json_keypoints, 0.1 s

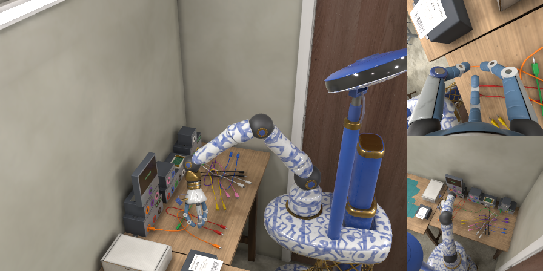R 487 224 943, -16 45 -88, 44 -76 -47, 23, tips 0 -19 146, 17 9 147, -17 10 147. Base. Camera 140 1453 2189, 20 -82 -54, -98 -21 -4
{"arm": {"points": [506.3, 170.1, 1048.6, 477.1, 240.2, 953.2, 496.0, 207.4, 933.0], "thumb": [0.0, -19.1, 146.3], "index": [17.0, 9.5, 146.8], "middle": [-17.1, 10.0, 146.6]}, "base": [0.0, 0.0, 0.000]}

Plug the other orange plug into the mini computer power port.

{"arm": {"points": [513.2, 169.3, 1038.2, 460.3, 234.1, 949.6, 484.5, 207.9, 926.2], "thumb": [0.0, -19.2, 146.3], "index": [16.8, 9.5, 146.0], "middle": [-17.2, 9.6, 147.0]}, "base": [0.3, 0.0, -0.001]}
